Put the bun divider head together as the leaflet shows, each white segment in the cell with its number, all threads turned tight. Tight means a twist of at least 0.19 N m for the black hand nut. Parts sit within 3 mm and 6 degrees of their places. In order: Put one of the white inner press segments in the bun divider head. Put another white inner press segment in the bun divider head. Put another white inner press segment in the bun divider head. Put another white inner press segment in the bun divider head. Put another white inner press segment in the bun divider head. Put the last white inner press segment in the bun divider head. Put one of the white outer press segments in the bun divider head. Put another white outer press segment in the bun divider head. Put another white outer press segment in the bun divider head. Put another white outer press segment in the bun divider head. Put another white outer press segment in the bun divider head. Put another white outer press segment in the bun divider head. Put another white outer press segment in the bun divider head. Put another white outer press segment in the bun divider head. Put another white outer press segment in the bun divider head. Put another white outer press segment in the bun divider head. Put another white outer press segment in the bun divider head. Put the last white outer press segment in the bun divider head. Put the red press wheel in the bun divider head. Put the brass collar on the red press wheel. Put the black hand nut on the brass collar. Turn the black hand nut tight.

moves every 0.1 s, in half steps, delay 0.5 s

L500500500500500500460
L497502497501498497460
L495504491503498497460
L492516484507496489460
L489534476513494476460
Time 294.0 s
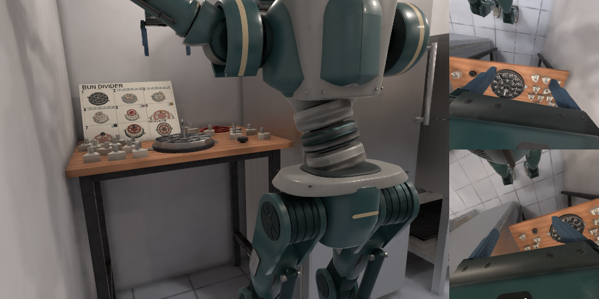C513 R542471497500600500404500473110e614429514 L460480481500600500404499473110e438439411

L498550482516498467460
L511558496513506466460
L532564514510514469465
L554572534510524469500
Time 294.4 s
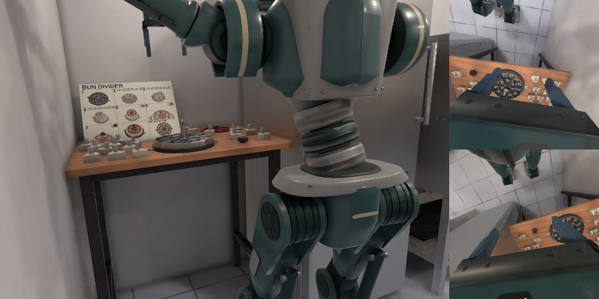C513 R542471497500600500404500473110e614429514 L460481480502600501404502472088e437441410

L563572541507530472500e503468501
L558558539502530480500e509390507
L552548539499528490500
L550548540499528496500
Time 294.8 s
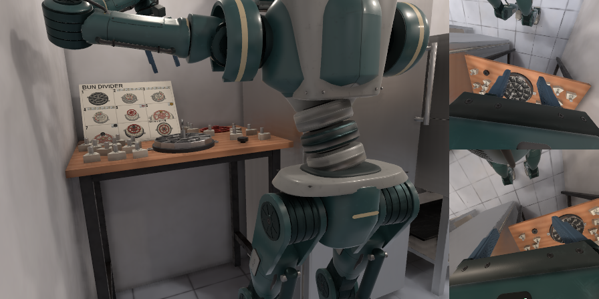C513 R541471497500600500404500473110e614429514 L461492477526596512407528475052e428470406

L547550538499530503500
L547550538498532505500e519444603
L543538538497532510500e515476603
L525506534502532523500e518482581
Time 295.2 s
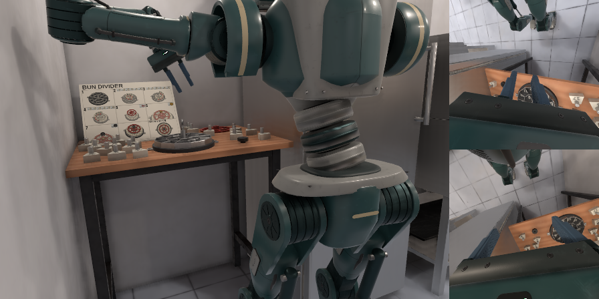C513 R542471497500600500404500473110e614429514 L473506485545589507411545495030e428468409

L506466523509524531500e523466541
L492426503516506526500e514466480
L489416487517494517500
L490440484512492509500
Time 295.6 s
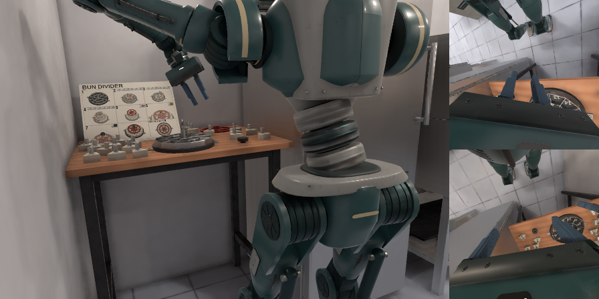C513 R542471497500600500404500473110e614429514 L484517494543590494411543515030e432449428

L495472491505494502500
hold
L500500500500500500500
hold
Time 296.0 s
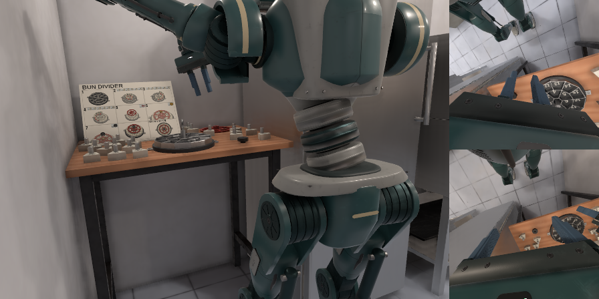C513 R542471497500600500404500473110e614428514 L484507497524597497407524527030e435443435

hold
hold
L494498502500496500500
L480496505501486502500
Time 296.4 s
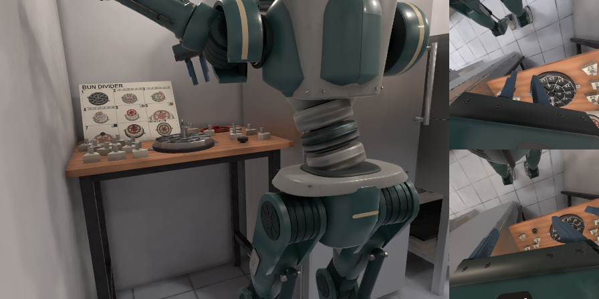C513 R542471497500600500404500473110e614429514 L483501495522598502405520525030e435442429

L462496507501474504500
L445496507501462504500
L430494506503452503500
L417494504503442501500e491524456
L407498501500432500500
L399504495500422500500
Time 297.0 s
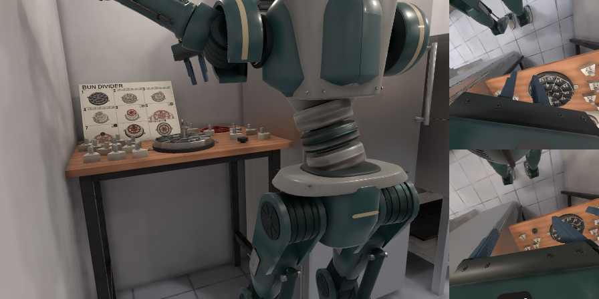C513 R542471497500600500404500473110e614429514 L482501495521598502405520523030e435442428

L395512490499418498500e487548456
L394520487498414494500e488554460
L401530484497412491500e489560468
L407542482493410487500e488568479
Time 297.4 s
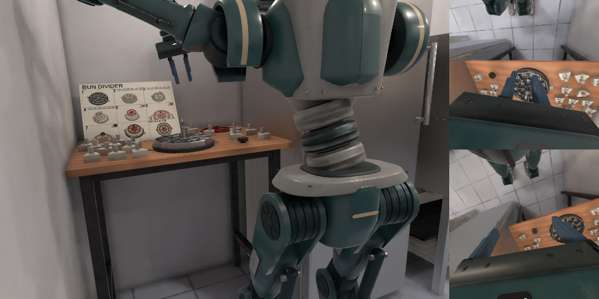C513 R542471497500600500404500473110e614429514 L467500497517598511403518486030e432447420

L416552485493410486500e489574487
L428560489491414486500e490572497
L444566496487418488500e491572510
L459566504486424490500e491568522
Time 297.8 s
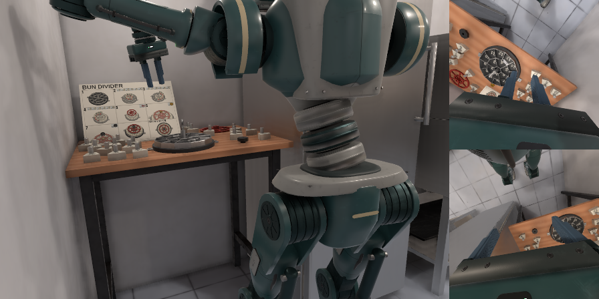C513 R542471497500600500404500473110e614429514 L447501495511598519424520439030e430458410

L470566512487428492500e494562532
L479558520485436495500e496550537
L488552525487442498500e498544547
L495544529488448502500e499536547
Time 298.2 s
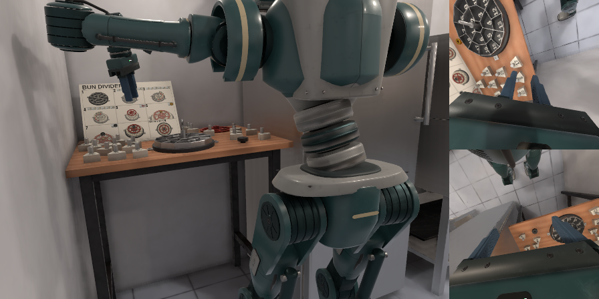C513 R542471497500600500404500473110e614429514 L426513492508598520489521403030e427474407

L500536530489454504500e501530546
L500526530489460506500e502522548
L501520527491468505500e502514537
L502512523496476506500e502508531
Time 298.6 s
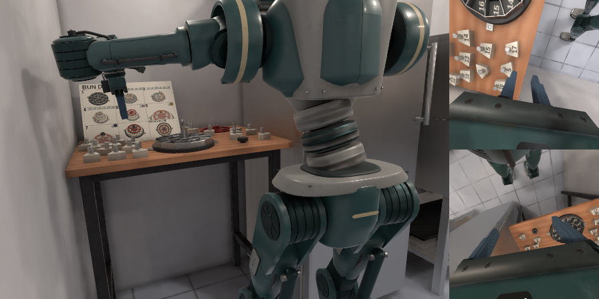C513 R542471497500600500404500473110e614429514 L419527494506599513542509410030e426487414

L502508516496482506500e502506525
L501504510498488505500
L500502506499494503500
hold
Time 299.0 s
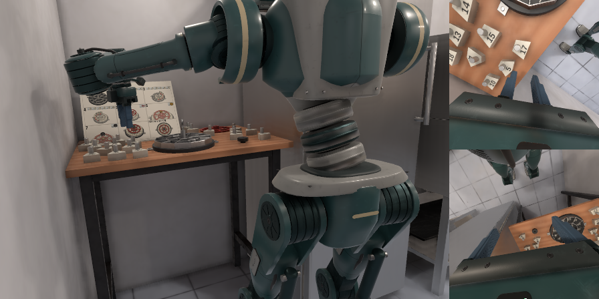C513 R542471497500600500404500473110e614429514 L418535501500600505571503430030e426494425

hold
hold
L494504500500492500500
L485510501502480499500
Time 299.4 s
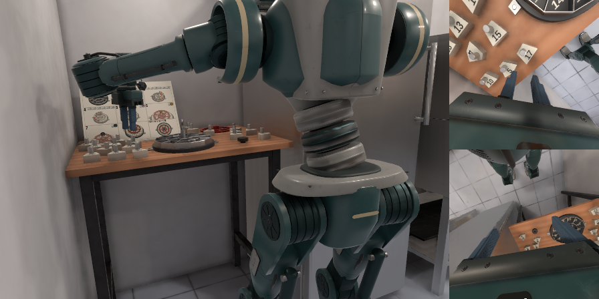C513 R542471497500600500404500473110e614429514 L419537505496600501580504441030e427495430

L468522505501458497500
L450530507501438496500
L441534508501428496500
L443532507501430496500
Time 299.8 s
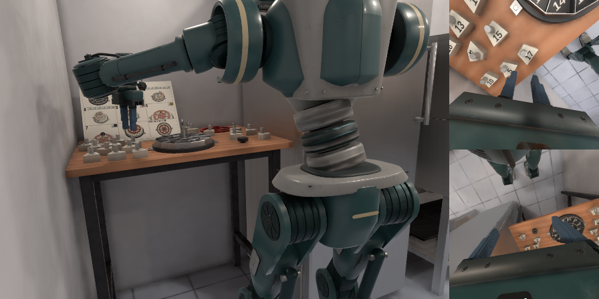C513 R542471497500600500404500473110e614429514 L419537505495600501582504443030e427496431

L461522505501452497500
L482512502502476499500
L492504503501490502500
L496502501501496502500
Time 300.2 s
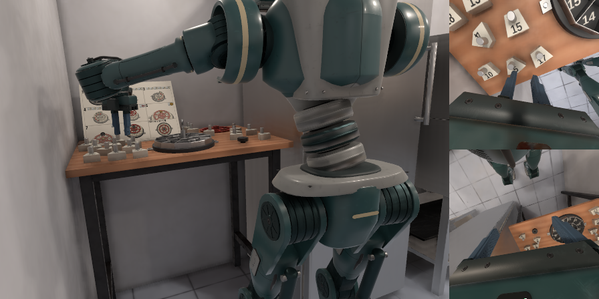C513 R542471497500600500404500473110e614429514 L410542506498600500597502476030e427497433

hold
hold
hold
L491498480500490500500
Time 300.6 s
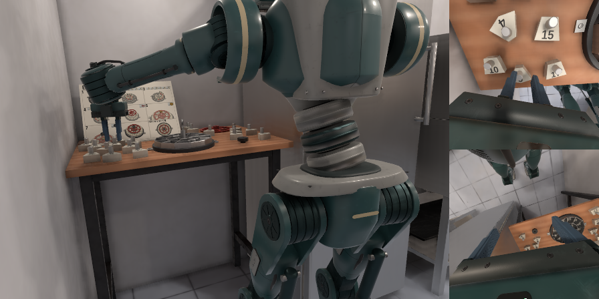C513 R542471497500600500404500473110e614429514 L403547507500600500600500507030e428499436

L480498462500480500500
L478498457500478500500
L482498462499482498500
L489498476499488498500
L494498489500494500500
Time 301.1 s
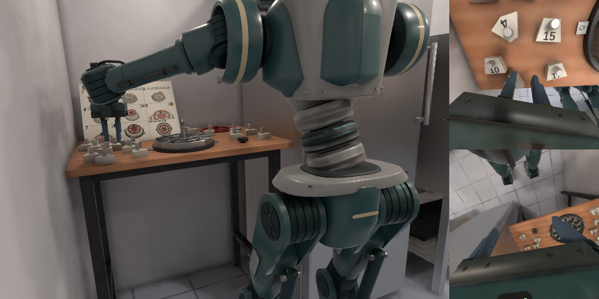C513 R542471497500600500404500473110e614429514 L403547507499600500600501508030e428500436

L499500496
hold
hold
L500508500
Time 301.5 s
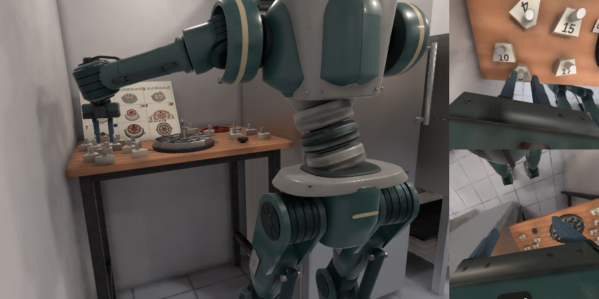C513 R542471497500600500404500473110e614429514 L399546499500600500597500522030e427497429

L499518498
L499532498
L500538500500498500500
L500534500
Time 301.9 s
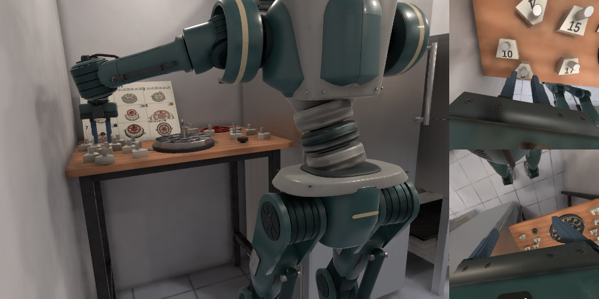C513 R542471497500600500404500473110e614429514 L398546498500600500597500525030e427496428

L500526500500500500479
L500514500
hold
hold
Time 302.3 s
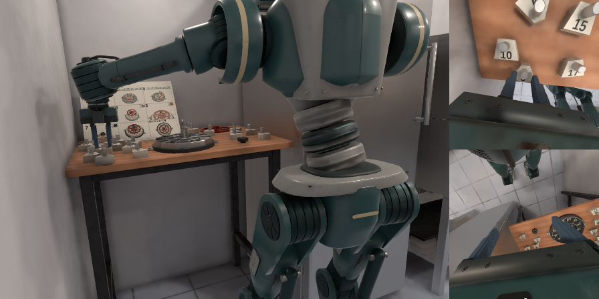C513 R542471497500600500404500473110e614429514 L398550497500600500597500525030e427497428

hold
hold
L501496502
L510482509500506500500
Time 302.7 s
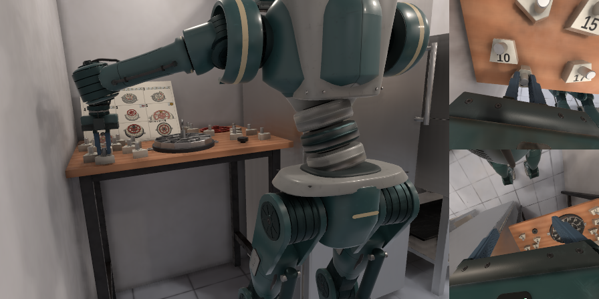C513 R542471497500600500404500473110e614429514 L398556497500600500597500526016e427499428

L524464521500512500500
L552434545500528500500
L581412569500542500500
L597428583498550501500
L603456589500554500500
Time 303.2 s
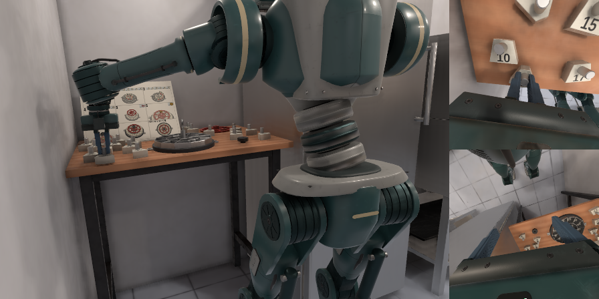C513 R542471497500600500404500473110e614429514 L398555498500600500597500525015e427499428

L603482589499554498500
L606494590499556498500
L606500590500556500500
L603500587502554499500e541492585
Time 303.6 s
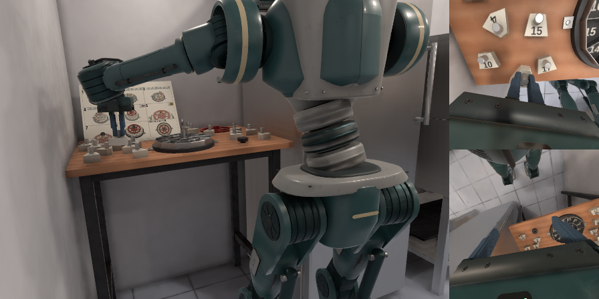C513 R542471497500600500404500473110e614429514 L412540509499600500600501501015e428498434

L585500572502544499500e537488570
L564502556502532499500e532488555
L536514530500518500500e521500529
L514526510500508500500
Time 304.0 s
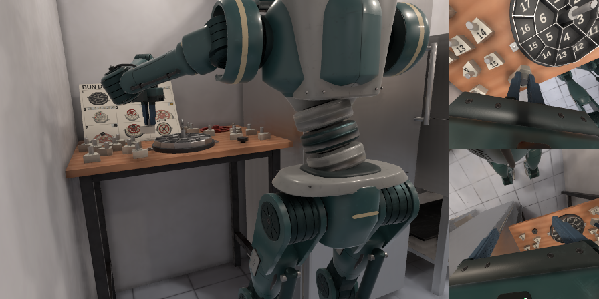C513 R541471497500600500404500473110e614429514 L432536526500600499593500464015e434501454

L503532501
L500530500
L500520500
L500508500
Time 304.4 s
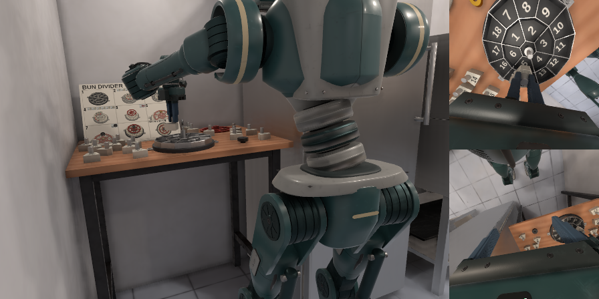C513 R542471497500600500404500473110e614429514 L451537543499600500575500434015e442499469

hold
hold
hold
L497504499
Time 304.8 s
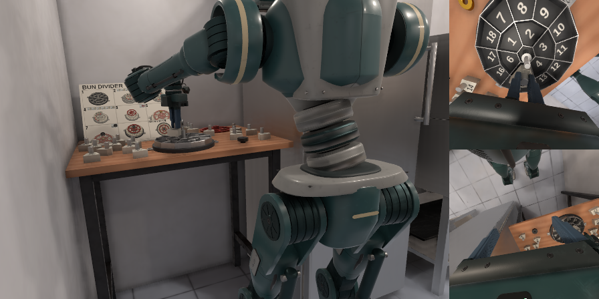C513 R542471497500600500404500473110e614429514 L452543544499600500574500433015e443501470

L496508499
L497518499
L500526500500502500500
L500530500
L500526500500500500500
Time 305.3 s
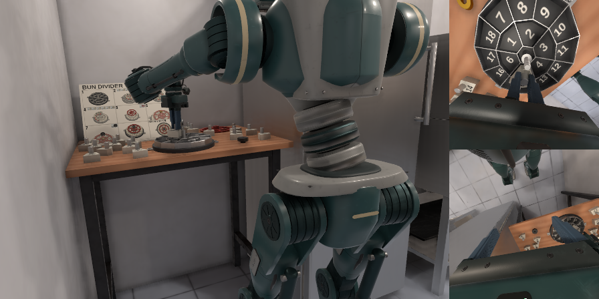C513 R542471497500600500404500473110e614429514 L452544544499600500574500433015e443502470

L500516500
L500508500500500500510
L500502500500500500508
hold
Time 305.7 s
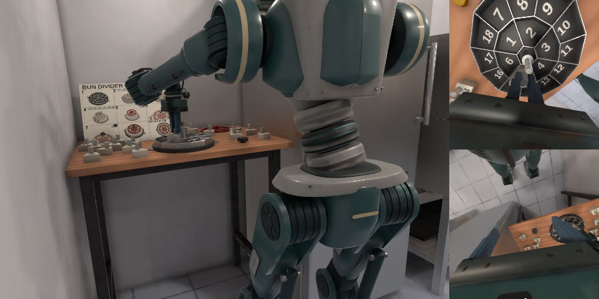C513 R542471497500600500404500473110e614429514 L452548544499600500573500432015e443503469

hold
L500498500
L500484500
L500462500
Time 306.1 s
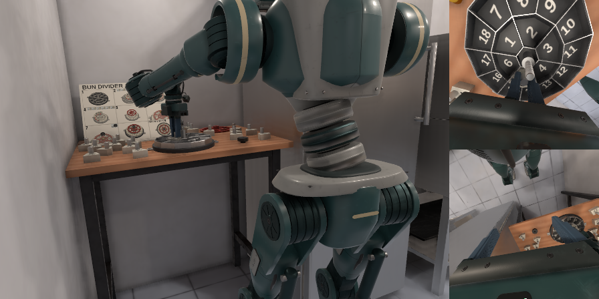C513 R542471497500600500404500473110e614429514 L452551544499600500573500432020e444505469

L503430501500498500500
L506408504500492500507
L519410517500470500500
L537428532500446500500e518446540
L550460546500426500500e532454550
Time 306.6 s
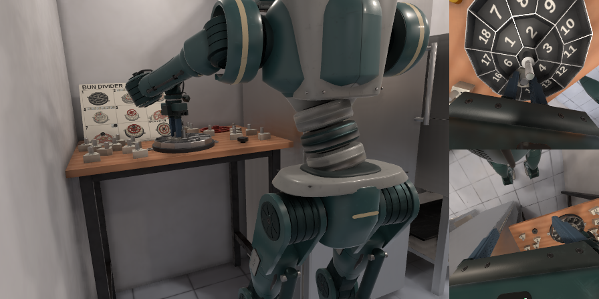C513 R542471497500600500404500473110e614429514 L452550544499600500573500432023e444504469

L557486554500410500500e548480551
L562510555499404498500
L561526553500404500500
L558560552500410500500
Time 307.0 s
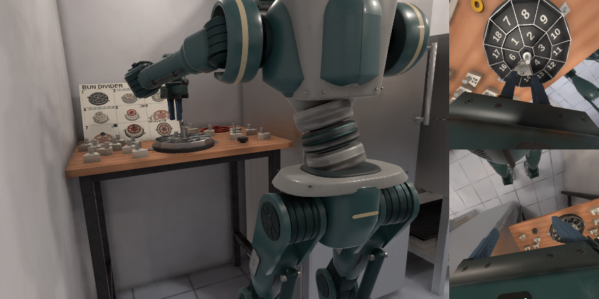C513 R542471497500600500404500473110e614429514 L453533545499600500580501440030e444497473

L555588547501418502500
L537578534501440502500
L519550519503466501500
L506524506502486499500
